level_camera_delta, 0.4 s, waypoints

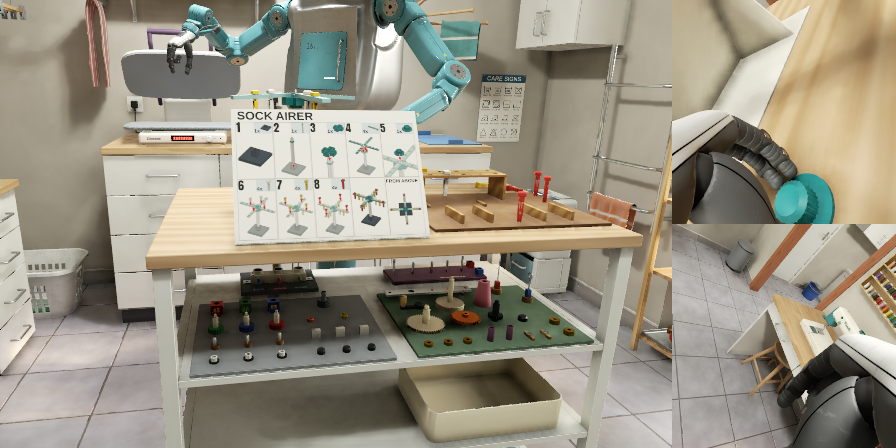R -547 -27 1863, -3 100 -4, -59 -5 -81, 27, tips 15 18 124, 15 76 125, 6 44 75. L 111 308 1355, 0 100 0, 51 0 86, 44, tips 15 -17 125, 24 -76 125, 6 -76 125. Base. Camera 1208, 1 27 96, 100 -2 0

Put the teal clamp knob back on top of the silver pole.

R500500500500500500499t500500500m500500500 L500500500500500500487t500492500i500507500m500507500 B500500500
